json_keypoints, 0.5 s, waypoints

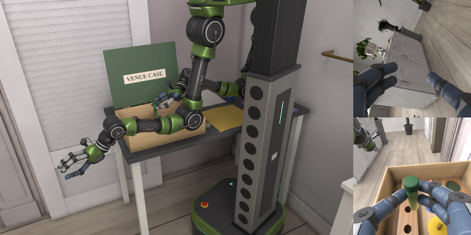R 292 340 163, 26 87 -42, 96 -29 0, 11, tips 0 -14 145, 12 14 146, -12 14 146. L 193 843 105, 2 98 -22, 31 -21 -93, 44, tips 0 31 146, 12 -30 147, -12 -30 146. Base. Camera -662 1035 715, 67 -58 -46, -67 -74 -4
{"right": {"points": [261.0, 235.8, 214.1, 277.6, 344.4, 163.4, 307.1, 335.5, 163.4], "thumb": [0.0, -14.1, 144.9], "index": [11.5, 13.7, 146.2], "middle": [-11.5, 14.0, 146.3]}, "left": {"points": [189.8, 725.7, 131.5, 202.4, 836.0, 75.9, 182.9, 849.6, 135.0], "thumb": [0.0, 31.0, 145.5], "index": [11.5, -29.8, 146.5], "middle": [-11.5, -29.8, 146.5]}, "base": [0.0, 0.0, 0.000]}

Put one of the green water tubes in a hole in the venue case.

{"right": {"points": [276.8, 343.0, 182.2, 295.4, 450.5, 131.3, 314.7, 445.3, 131.3], "thumb": [0.0, -3.0, 140.7], "index": [11.5, 3.1, 142.2], "middle": [-11.5, 3.4, 142.4]}, "left": {"points": [189.7, 725.7, 131.4, 202.5, 836.0, 75.5, 182.7, 849.7, 135.1], "thumb": [0.0, 30.9, 145.5], "index": [11.5, -30.7, 146.9], "middle": [-11.5, -30.7, 146.9]}, "base": [-0.1, 0.2, 0.000]}
